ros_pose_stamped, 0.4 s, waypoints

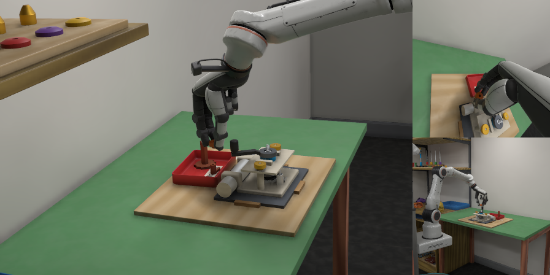R 679 99 156, 0 1 -100, 86 -50 0, 17, tips 22 45 177, 34 82 178, 9 84 177, -14 59 81, -31 59 74. Base. Camera -66 1254 659, 52 -78 -34, -84 -53 -6
pose: {position: {x: 0.6787, y: 0.0992, z: 0.1561}, orientation: {x: -0.867, y: -0.498, z: -0.003, w: 0.002}}
gripper: {position: 0.0172}
thumb: {thumb_x: 0.0215, thumb_y: 0.0445, thumb_z: 0.1766}
index: {index_x: 0.0343, index_y: 0.0817, index_z: 0.1782}
middle: {middle_x: 0.0085, middle_y: 0.0843, middle_z: 0.1775}
ring: {ring_x: -0.0137, ring_y: 0.0585, ring_z: 0.0813}
little: {little_x: -0.0308, little_y: 0.0586, little_z: 0.0736}
base: {forward: 0.0000, left: 0.0000, turn_left: 0.000}

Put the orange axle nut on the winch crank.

pose: {position: {x: 0.6153, y: 0.0257, z: 0.1685}, orientation: {x: -0.867, y: -0.499, z: 0.000, w: 0.004}}
gripper: {position: 0.0020}
thumb: {thumb_x: 0.0223, thumb_y: 0.0546, thumb_z: 0.1739}
index: {index_x: 0.0330, index_y: 0.0761, index_z: 0.1764}
middle: {middle_x: 0.0083, middle_y: 0.0799, middle_z: 0.1758}
ring: {ring_x: -0.0148, ring_y: 0.0605, ring_z: 0.0793}
little: {little_x: -0.0308, little_y: 0.0596, little_z: 0.0726}
base: {forward: -0.0001, left: 0.0001, turn_left: 0.000}
